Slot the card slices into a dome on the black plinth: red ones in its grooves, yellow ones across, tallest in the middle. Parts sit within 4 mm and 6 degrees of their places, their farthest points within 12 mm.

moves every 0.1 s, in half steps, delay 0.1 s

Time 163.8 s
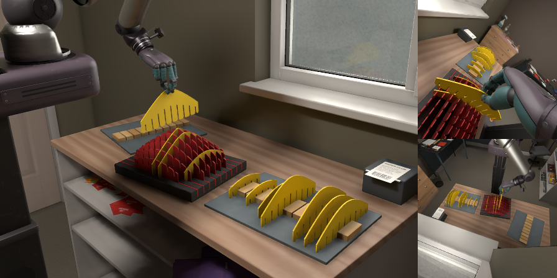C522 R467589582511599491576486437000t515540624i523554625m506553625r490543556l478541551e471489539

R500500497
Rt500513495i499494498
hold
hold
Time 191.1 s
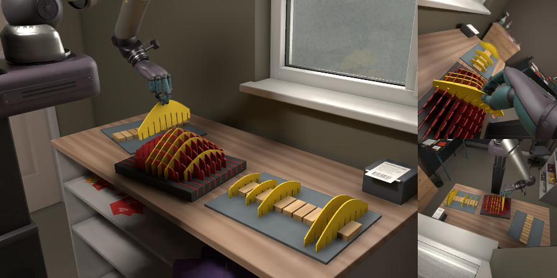C522 R462599585510599492576487436000t514540624i523553625m506554625r490543556l478542551e465493546

R500556494
R499556496
R500554497
R500548497
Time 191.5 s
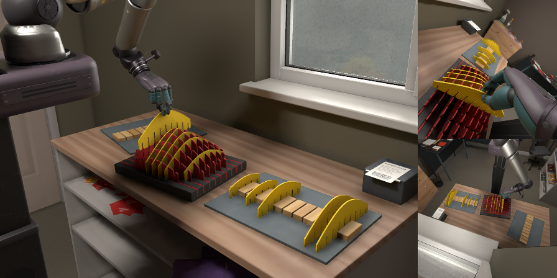C522 R462608585511599493575487435000t514540624i523553625m506554625r490543556l478542551e465499548

R500544497
R500538497
R499538496
R499534496
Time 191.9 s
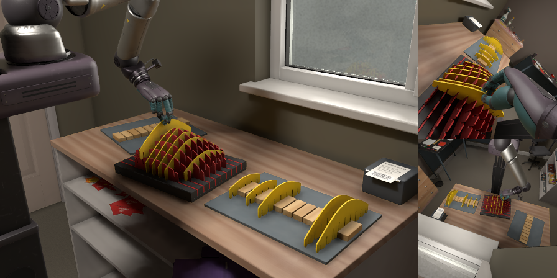C522 R462615585511599493575487435000t514540624i523553625m506554625r490543556l478542551e464505550

R500532497
R500522497
hold
R500504497
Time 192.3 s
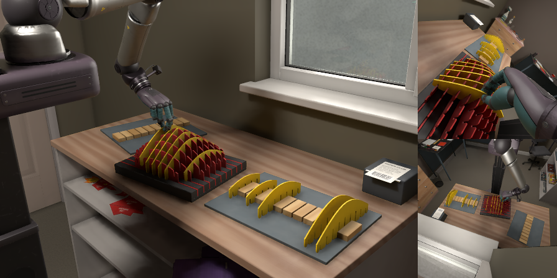C522 R462620585511599493575487435000t514540624i523553625m506554625r490543556l478542551e463509551

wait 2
Rt501506498i499497499m500498499
R500496497t500501500i500499500m500499500
R500494497t500498500i500502500m500502500
R500490497t500496500i500504500m500504500
R500482497
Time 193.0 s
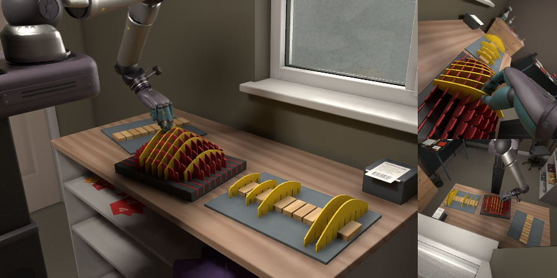C522 R462620585511599493575488435001t514538624i524554625m506555625r490543556l478542551e463509551

R499474499m500502500
R493472504500498503500i500502500m500501500r500499502l500499501
R487476510t501499500r500498506l501498505
R486490511497498503500r500498504l501497505
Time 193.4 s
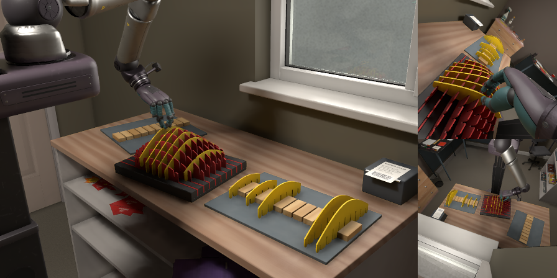C522 R462617586511599494576488436007t514536624i523558625m506558625r490543556l478542551e464507551

R487508510497498503500r500498506l501499506
R493522504m500501500r500499505
R497528500r500499505
R500528497r500500502l500500502
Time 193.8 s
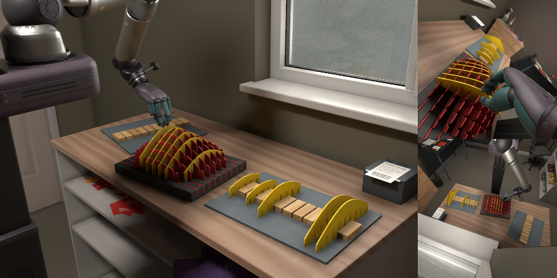C522 R460617588509599492577488437009t515535624i523559625m506559625r490540563l479539558e462508552

R500528494r500500501
hold
R500510497
hold
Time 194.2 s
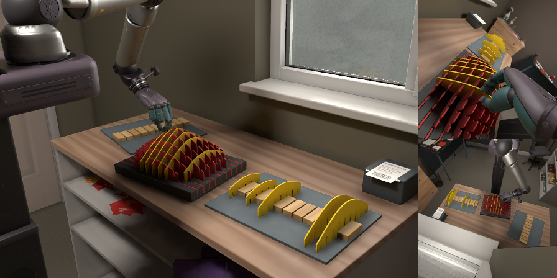C522 R460621588509599492577488437009t515535624i523558625m506559625r490540566l478539559e462511553

Ri501502501
hold
hold
R502490496
R504474493
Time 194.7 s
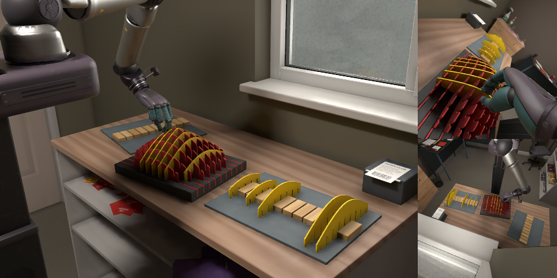C522 R460621588509599492576488437009t515535624i524558625m506559625r490540566l478539559e461511553

R516446482
R533422468
R558424445499502499500i500499499
R580442427
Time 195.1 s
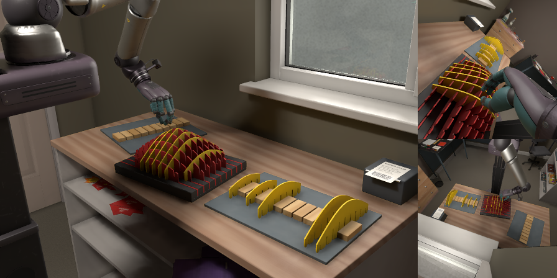C522 R463613585509599492577488437009t515535624i524560626m506559625r490540566l478539559e464505550

R594468413497502497500e561458434
R600488408497502497500e560466429
R603500405497504497500e556476431
R603506405497504497500e548480435
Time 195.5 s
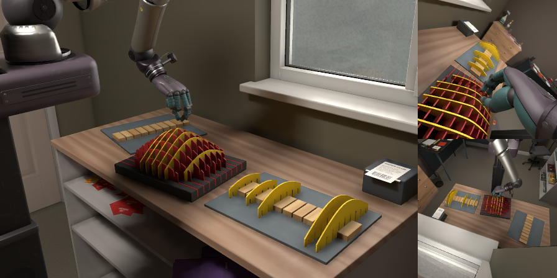C522 R479607571510599491576486436009t515535624i524559625m506559625r490540566l478539559e474495539

R603508405e546484435
R603508405497502497500e541486436
R602508404497502497500e540486432
R602508404497502497500
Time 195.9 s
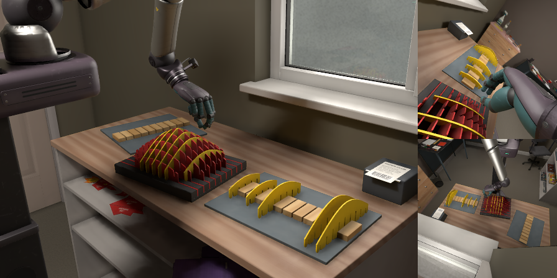C522 R496609555511599489574484435009t515535624i524559625m506559625r490540566l478539559e482492528

R603508405499504496500
R604508407
R603508408499504496500
R602508407497502497500
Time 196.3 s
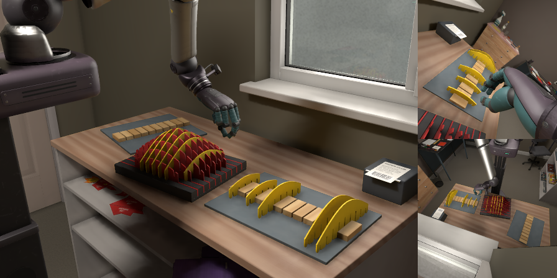C522 R514611540513598488573483434009t515535624i524559625m506559625r490540566l478539559e488490517

R603508405497502497500
R602508404497502497500
R603508405497504497500
R602508407e521514441
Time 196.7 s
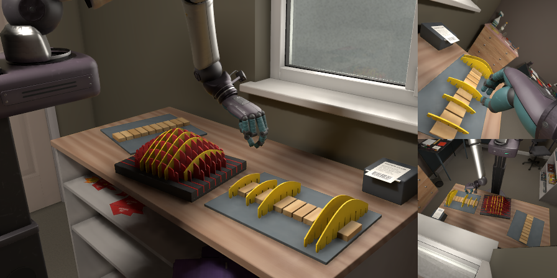C522 R531612524514598486572481433009t515535624i524559625m506559625r490540566l478539559e492490507

R602508407497502497500e520518443
R602506407499502496500e518520444
R602508407499502496500e517526448
R602510407499502496500
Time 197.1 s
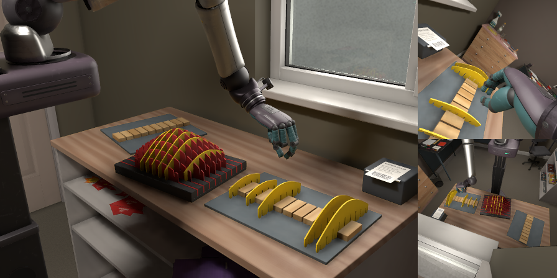C522 R549614508515598485570479432009t515535624i524559625m506559625r490540566l478539559e495492497

R600518408497502497500
R596528412497504497500
R583546422
R567562437497502497500
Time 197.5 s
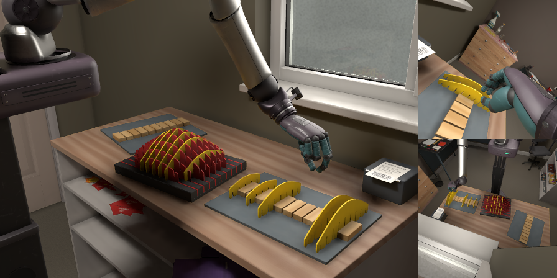C522 R566617493516597483569477431009t515535624i524559625m506559625r490540566l478539559e498498489

R542564460
R519554479
R504532496
R497514500
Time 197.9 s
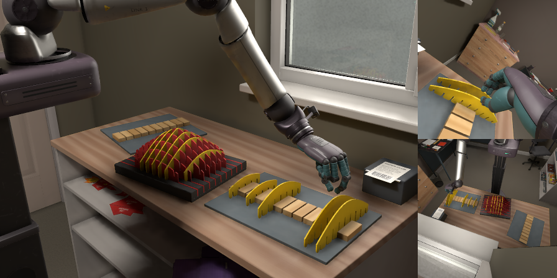C522 R574627486516597482569476431009t515535624i524559625m506559625r490540566l478539559e500511487

hold
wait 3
R499498501
R497498503
hold
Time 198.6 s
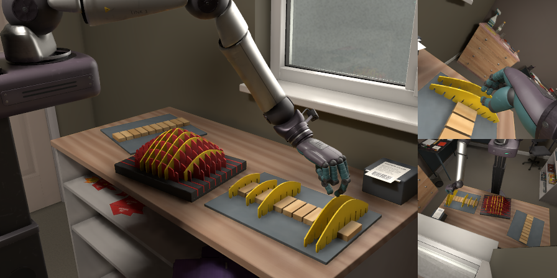C522 R574629486517597482568476431009t515535624i524559625m506559625r490540566l478539559e500513487

hold
hold
hold
R496510498501500499500
R496522498
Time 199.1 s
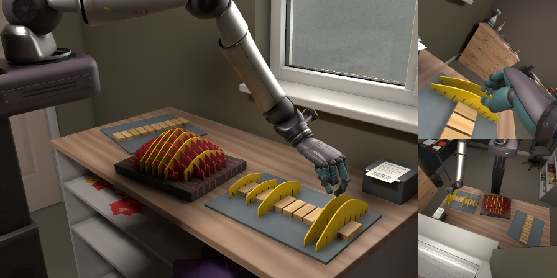C522 R573629487517597482568476431009t515535624i524559625m506559625r490540566l478539559e500513488

R496534498
R499534499t500504500i500496500m500496500
R499524499
R499514499t500504500m500496500
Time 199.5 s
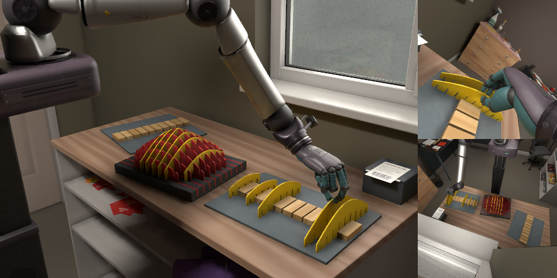C522 R573634487517597483568476431005t515537624i524557625m506557625r490540566l478539559e500517488

R497504500t500504500i499496500m500496500
Rt500499500m500496500
Rt500501500i499500500m500499500
Rt501508497i499499499m500498498r500500499l500500499
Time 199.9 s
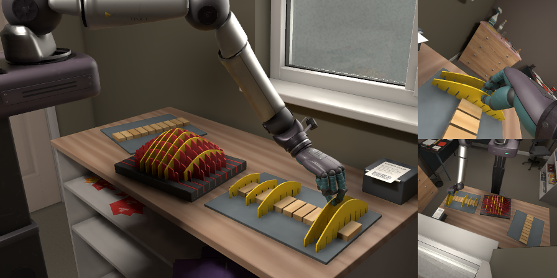C522 R573635487517597483568476431001t515538625i524554625m506554626r490540566l478539559e499519488

Rt501514495i499497498m500497497r500500497l501500497
Rt501514495i499494498m499494497
R499490499t501512496r500500497l501501497
R499474499t501511496m499493497r500500497l501500498
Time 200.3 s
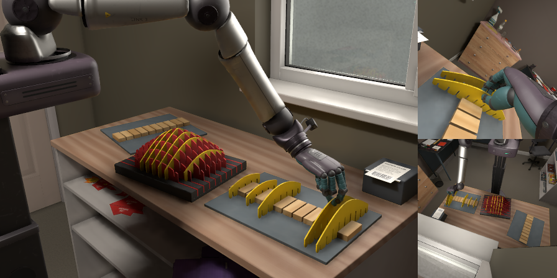C522 R573635487517597483568476431000t515541624i523555625m506555625r490540563l479540557e499519488

R494446503l500500498
R488414508r500500497l500500498
R472392523501500501500
R451388541501498501500i499494497r500501497l500501498
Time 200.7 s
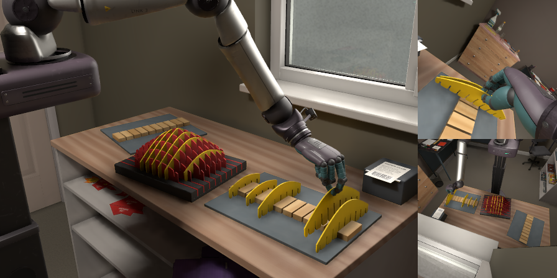C522 R572626487517597483568476431000t515541624i523554625m506554625r490540560l479540554e500512488

R429400562503498503500
R413418577503496503500
R404436585r500501499l500501498e478428529
R397452592503496503500
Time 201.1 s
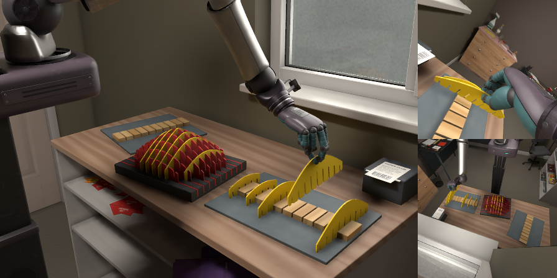C522 R561610498517597485570477432000t515541624i524554625m506554625r490541558l479541552e497493489

R396464593
R394470595501496504500r499501499
R394474595501496504500
R393476596
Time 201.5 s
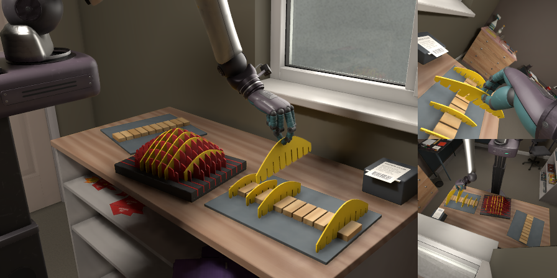C522 R544604514515598486571479433000t515541624i524554625m506554625r490542556l478542551e493484496

R393476596503498503500
R394476595503498503500
R394476595504496504500e477488549
R393476593
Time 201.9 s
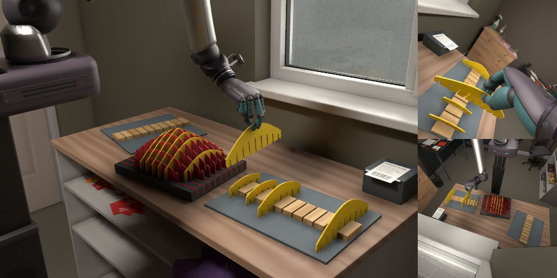C522 R526600530514598487573481434000t515541624i524554625m506554625r490542556l478542551e489480505

R393476593501496504500
R393480593501496504500
R394484595501496504500
R394492595504496504500
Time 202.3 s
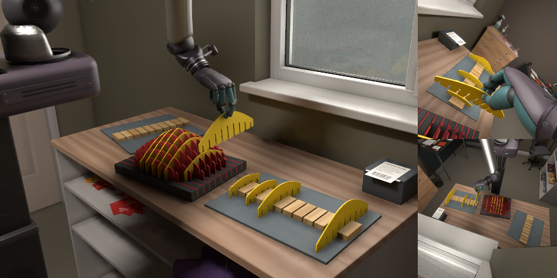C522 R508596546512599489575483436000t515541624i524554625m506554625r490542556l478542551e484479515

R400506589
R410526580503498503500
R432540559
R457548536501498501500
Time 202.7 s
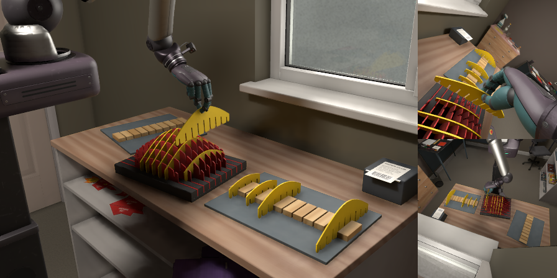C522 R492598561511599491576486436000t515541624i524554625m506554625r490542556l478542551e479482527

R480538514
hold
R500508497
hold
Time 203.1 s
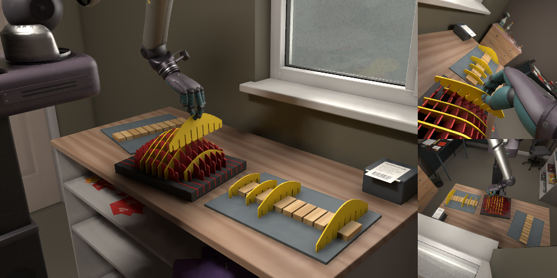C522 R488604565511599491576486437000t515541624i524554625m506554625r490542556l478542551e477488533

hold
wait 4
R502498496t500511496r500501499
hold
hold
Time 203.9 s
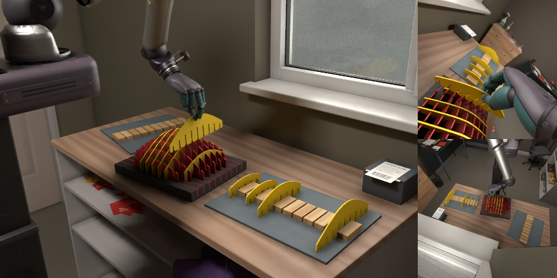C522 R488604565511599491576486437000t515541624i524554625m506554625r490543556l478542551e477488533

R500508494500500503500e509512495
R500520494
R500538494500500506500
R499550496
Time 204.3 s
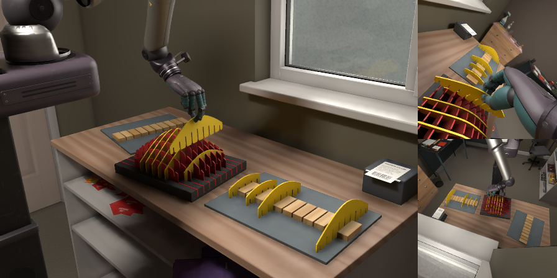C522 R488606564509599491577487437000t515541624i524554625m506554625r490543556l478542551e478490532

R499558496
R497560497
R500554497
R500548497
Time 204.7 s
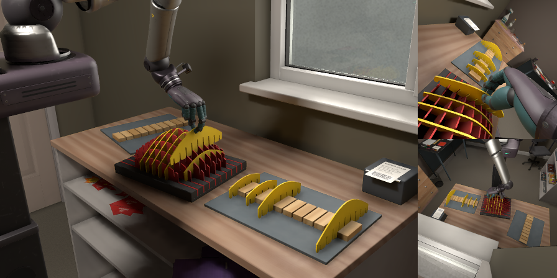C522 R488615564508599491577488437000t514541624i524554624m506554625r490543556l478542551e479496534

R500540497
R500532497
R500520497
R500510497
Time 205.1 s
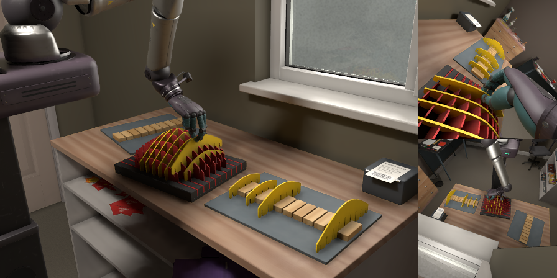C522 R488622564508599491577488437000t514541624i524554624m506554625r490543556l478542551e479502536

hold
Ri499496499
hold
hold
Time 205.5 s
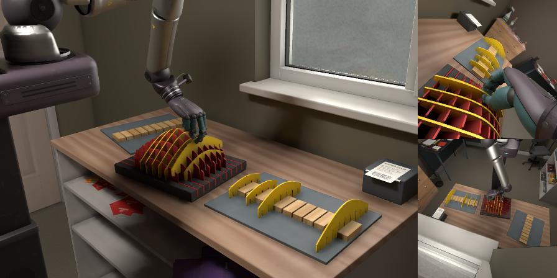C522 R488623564508599491577488437000t514541624i524554625m506554625r490543556l478542551e479503536

R500498497t500506498i499498499m500497498
Rt499500500i500500499m500499500
R500494497t500498500i500502500m500502500
R500488497t500497500i500503500m500503500
R500474497
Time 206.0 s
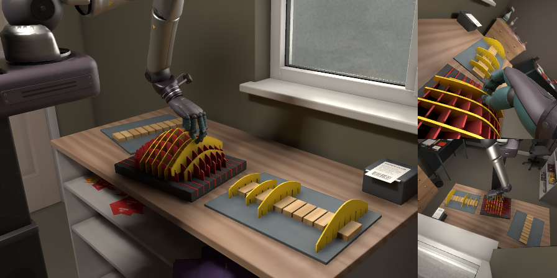C522 R488623564508599491577488437001t514539624i523555624m506555625r490543556l478542551e479503536

R500462494i500501500
R503466480503500500500t500498500m500501500r500499502l500499501
R507480466504500499500t501498500i500501500m500501500r500498506l500498505
R505498468r500499505l500498504
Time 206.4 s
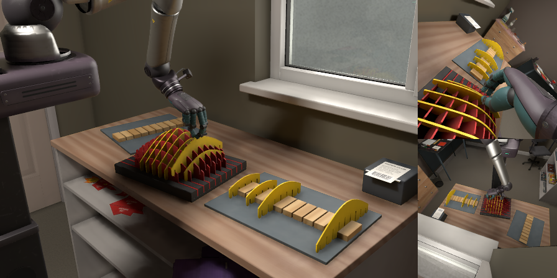C522 R488618563508599491577488437006t514537624i523557625m506558625r490543556l478542551e479499535

R503510480m500501500r500499503l500500504
R500522494r500500502l501499504
R499532499i500501501r500500502l501499504
R499538499r500500502
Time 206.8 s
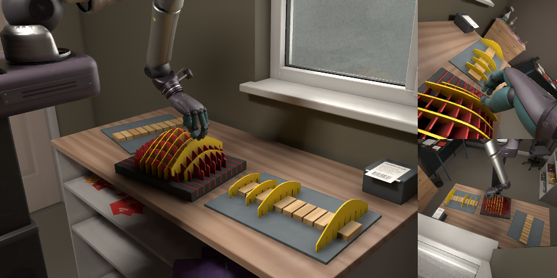C522 R489619560508599493577489437008t515535624i523558625m506559625r490541561l478540556e480498533

R499540499t500499501r500500502
R499530499t500498501r500500502
Rr500500502
hold
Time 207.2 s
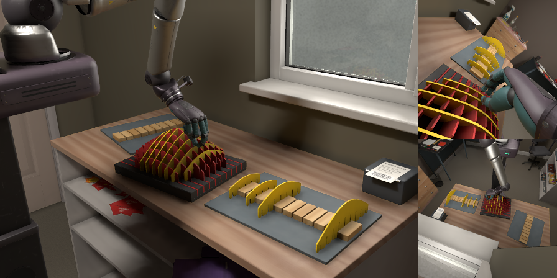C522 R489624560509599493577489437007t515537624i523559626m506559625r490541564l479539559e480503534

R499508496t501495501r500499501
hold
Rt501494502
R500500494
R503486494t501493502
R515466483
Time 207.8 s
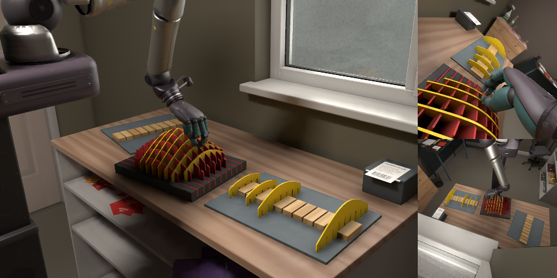C522 R489624560508599493577489437007t515537624i523559626m506559625r490540566l479539559e480503534

R535444467499502499500
R558434445t499501500
R581444426497504497500t499503499
R593460415497504497500l500500501e532458429
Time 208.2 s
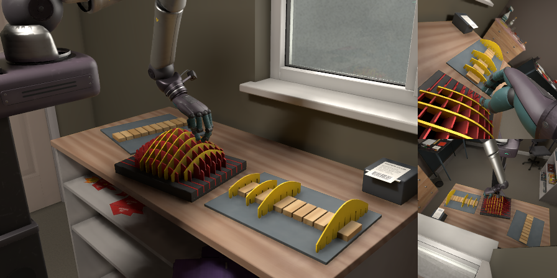C522 R494617556509599492576488436013t516531625i523559626m506559625r490540566l479539559e482496530

R600476408496504496500e532470429
R603486408t500501500e530480430
R604494407496502496500e527486433
R603498408
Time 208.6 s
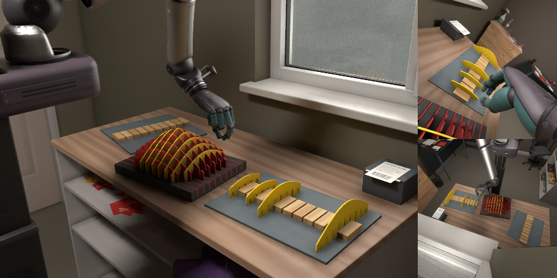C522 R510612541510599490575486435010t515534624i523559626m506559625r490540566l478539560e487489518

R603500405496504496500
R603500405
R604500407497504494500
R602500407497504494500
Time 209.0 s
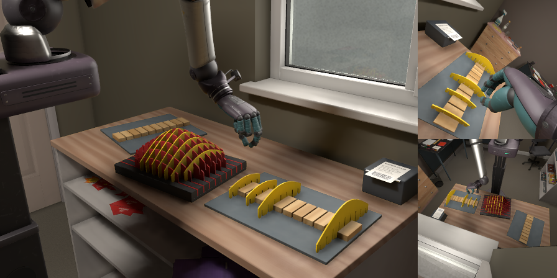C522 R528612526512599488573483434009t515535624i523559626m506559625r490540566l478539560e491488507

R603502408
R602502407497504497500
R602502407497504497500
R600504408496504496500
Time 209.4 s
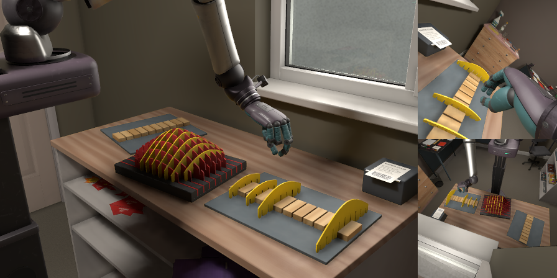C522 R546613510514598487572481433009t515535624i523559626m506559625r490540566l478539560e494490498

R601506409
R601516409497502494500
R600526411497502494500
R590542418
